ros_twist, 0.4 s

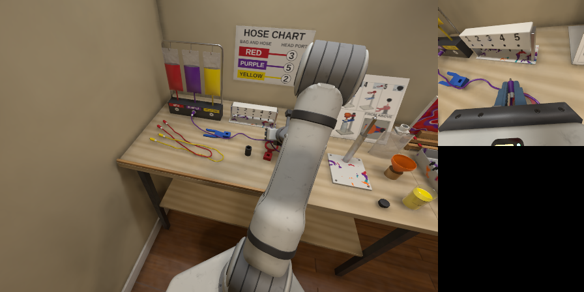R 528 -375 57, 78 -13 -61, -29 -94 -17, 12. Base. Camera -2 117 649, 65 -29 -70, -41 -91 0

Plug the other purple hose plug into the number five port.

twist: {linear: {x: 0.062, y: 0.000, z: 0.058}, angular: {x: 0.10, y: 0.03, z: -0.64}}
gripper: {position: 0.000}
cmd_vel: {linear: {x: 0.000, y: 0.000}, angular: {z: 0.000}}
